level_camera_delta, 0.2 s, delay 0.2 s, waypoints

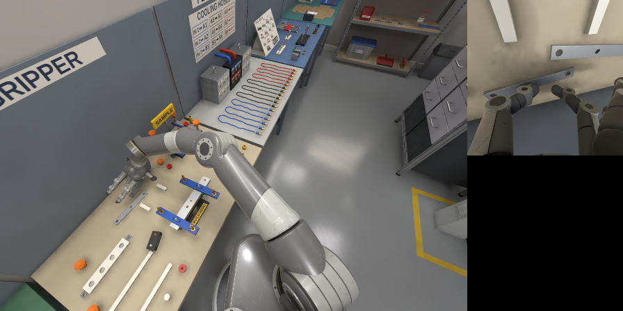R -492 839 457, -41 91 -6, -49 -27 -83, 23, tips 0 -23 176, 30 125 157, 0 22 178, -30 125 157. Base. Camera 1725, 0 80 59, 100 0 0

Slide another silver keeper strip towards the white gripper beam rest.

R508489498499498500503t500497501i500500500m500500500r500500500 B500500500
